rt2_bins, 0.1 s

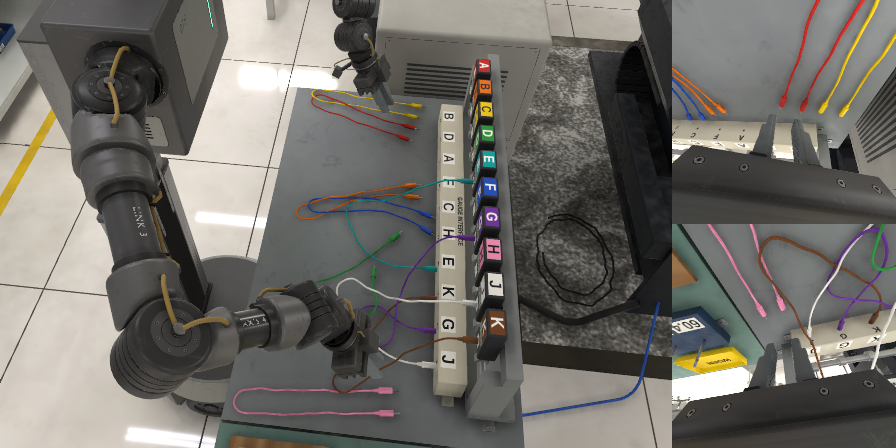R 507 -436 137, 50 0 -87, 0 100 0, 22. L 489 313 104, 47 -16 -87, 33 94 0, 22. Base. Camera 473 -879 1178, -6 59 -81, 99 11 1

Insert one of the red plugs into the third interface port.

0 128 128 128 128 128 128 204 130 127 125 128 128 127 203 128 128 128
